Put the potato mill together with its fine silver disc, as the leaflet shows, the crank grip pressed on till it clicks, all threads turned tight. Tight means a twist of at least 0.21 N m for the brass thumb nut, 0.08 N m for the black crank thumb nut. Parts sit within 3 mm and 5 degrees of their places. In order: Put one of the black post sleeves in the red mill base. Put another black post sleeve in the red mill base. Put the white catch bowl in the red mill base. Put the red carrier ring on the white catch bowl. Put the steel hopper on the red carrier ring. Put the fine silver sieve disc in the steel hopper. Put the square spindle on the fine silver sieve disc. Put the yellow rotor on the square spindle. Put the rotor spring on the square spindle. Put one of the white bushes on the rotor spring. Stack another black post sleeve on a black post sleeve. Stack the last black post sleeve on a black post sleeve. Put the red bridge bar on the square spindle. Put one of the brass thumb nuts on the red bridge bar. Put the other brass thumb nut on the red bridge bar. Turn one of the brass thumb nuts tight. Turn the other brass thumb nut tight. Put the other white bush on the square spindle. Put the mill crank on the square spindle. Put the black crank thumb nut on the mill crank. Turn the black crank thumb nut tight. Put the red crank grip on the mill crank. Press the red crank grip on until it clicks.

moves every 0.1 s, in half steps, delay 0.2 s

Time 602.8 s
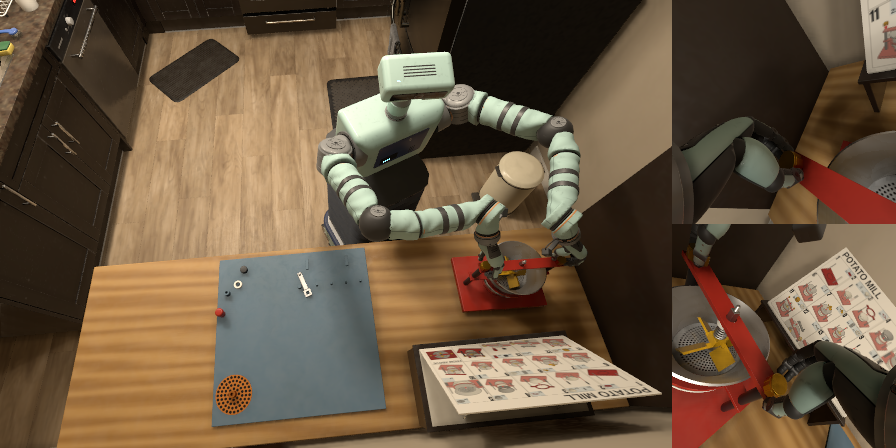C565 R607749333500600500537500407033t512517605i518563605m503562605e523701346 L663749337500600500407500537020t513478604i518445605m503445604e656706421

L504496506500536500500t499479493
L504496506500542500500t498480494i499512496
L504496506500542500500t498482494m501504498
L504496506500542500500i499511497m501503499
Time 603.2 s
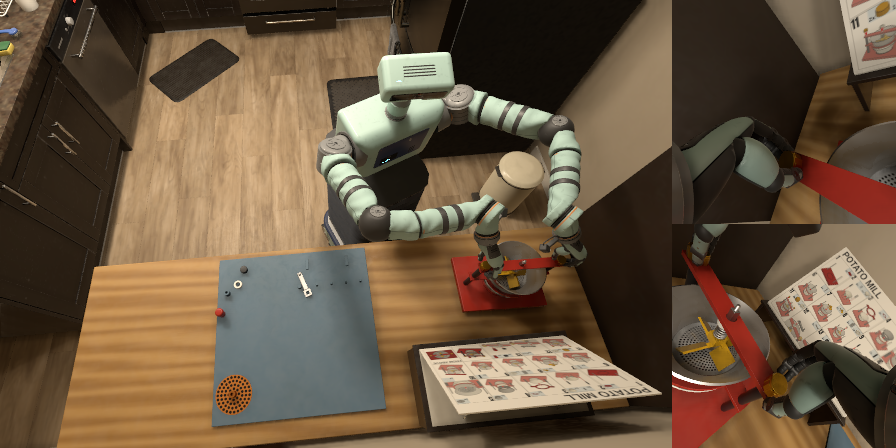C565 R607749333500600500537500407033t512517605i518563605m503562605e523701346 L663749337500600500418500557019t513477604i518446605m503445604e660708425

L504496506498538500500t498484495i499509497
L504496506498522500500t498485495
L504496506500508500500t498485496
L504496504t497486496m500503499
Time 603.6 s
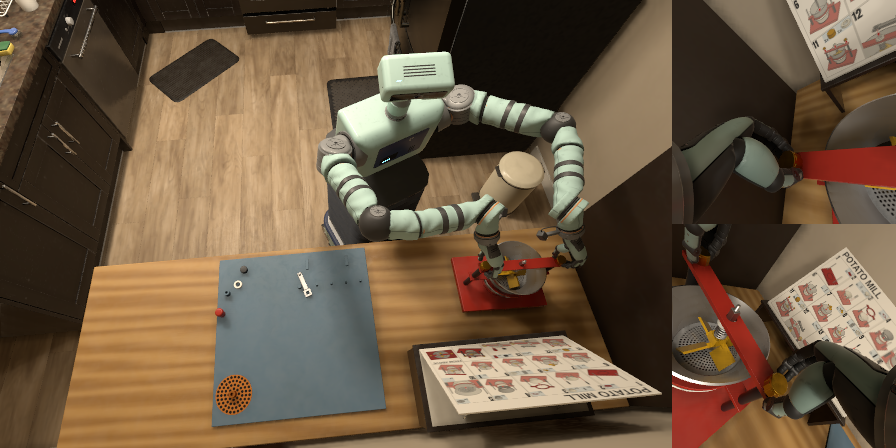C565 R607749333500600500537500407033t512517605i518563605m503562605e523701346 L663749337500600500434500575020t513477604i518445605m504445605e663710429

Lt498484495i499511496
L504496506500504500500t498482494i499511496m500504498
R500496504 L504496506500520500500i499512496
L504496504500534500500t498481494m500505498
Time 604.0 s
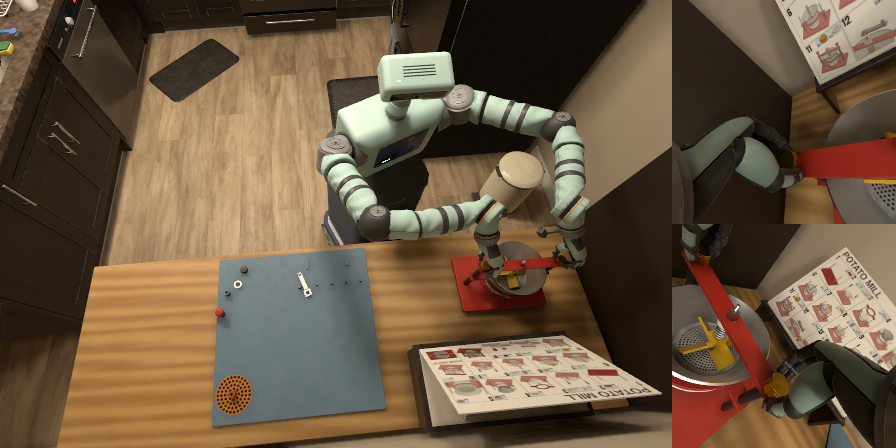C565 R607749333500600500537500407033t512517605i518563605m503562605e523702346 L663749337500600500437500577020t513477604i518445605m504445604e663711430

L506496504500540500500t499478492i499514495m500506498
L506496504500542500500t499477492i499515495
L506496504500544500500
L506496504500540500500
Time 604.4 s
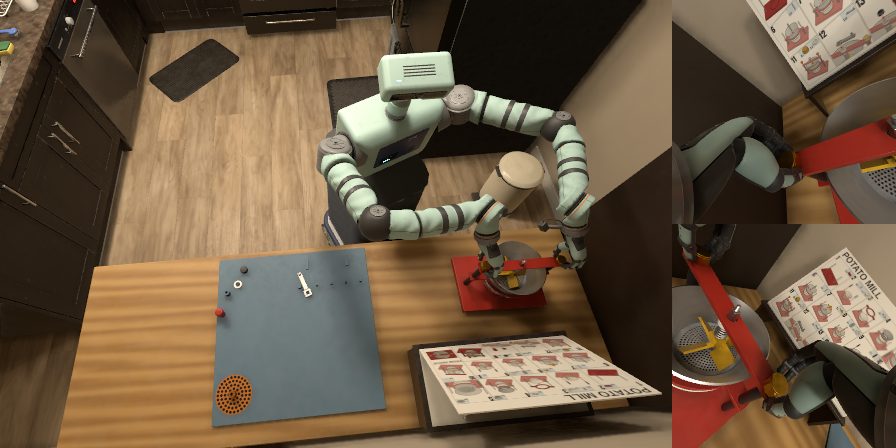C565 R607749333500600500537500407033t512517605i518563605m503562605e523701346 L663749337500600500457500590019t513477604i518445605m503445604e665714432

L506496504498522500500
Lt498480493i500513496m500505498
Lt498482494i500512496
L506496502500500500500t498483495m500504499
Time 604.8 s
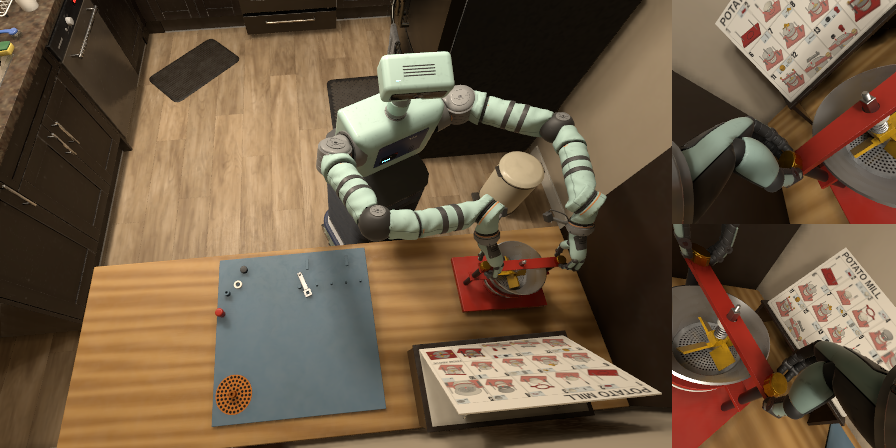C565 R607749333500600500537500407033t512517605i518563605m503562605e523701346 L663749337500600500479500598019t513477604i518445605m503445604e666716434

Lt497484495i499511497
Li499510497
Lt498489497i499507498m500503499
L504496504500498500500t499497499i500502499m500501499
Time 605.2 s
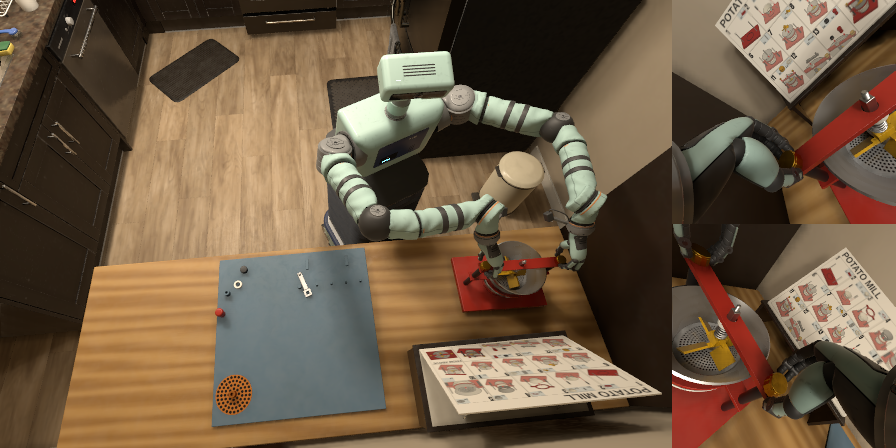C565 R607749333500600500537500407033t512517605i518563605m503562605e523702346 L663749337500600500479500598020t513477604i519445605m503445605e666716433

L504496504500494500500t500501500i500499500m500499500
L504496502500484500500t500501500i500499500m500499500
L504496504500468500500t500502500i500498500m500498500
L500498504502438500500t499502500i500498500m500497500
L496496502502410500500t499505500i499496500m500495501
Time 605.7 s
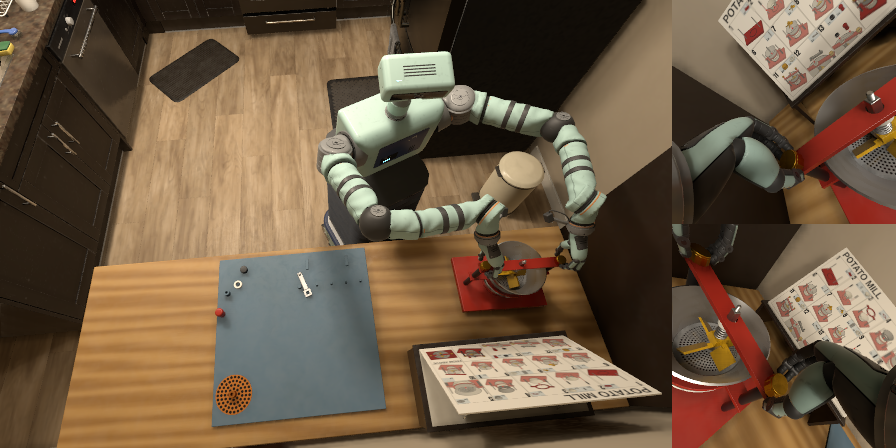C565 R607749333500600500537500407033t512517605i518563605m503562605e523701346 L664749337499600500470500595024t514480605i519443605m503444604e666715433

L494496500500396498500t499504500i499496500
L494496500500394498500
L496494502500396498500m500498500e436470426
L496494502500394498500t501499500
